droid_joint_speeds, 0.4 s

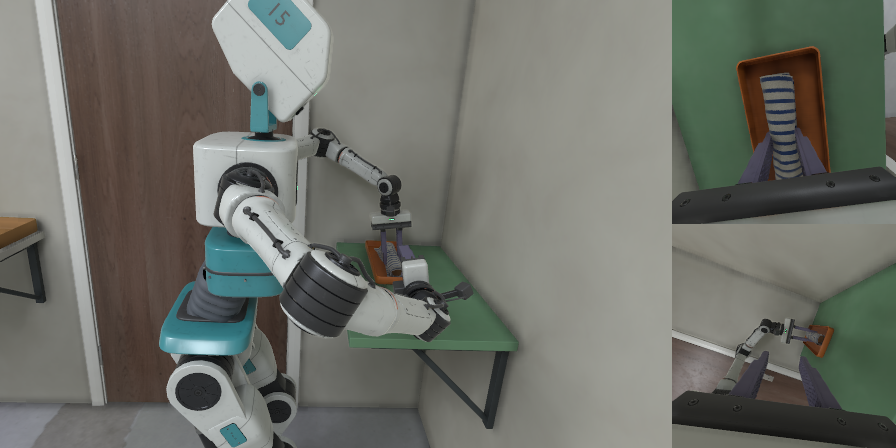R joints 76 69 -107 109 13 46 -50, 408 -94 187, 12 99 0, 20 -2 -98, 56. L joints 103 56 -121 102 88 -63 -48, 486 305 31, 13 -1 -99, -99 7 -13, 36. Torso joints 337. Base. Camera 130 -967 548, 12 95 -29, 99 -10 6

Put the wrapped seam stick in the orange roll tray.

[0.00, 0.00, 0.00, 0.00, 0.00, 0.00, 0.00, 0.57, 0.05, 0.03, 0.04, 0.02, 0.03, -0.07, -0.02, 0.83, 0.000, 0.000, 0.000, 0.000]
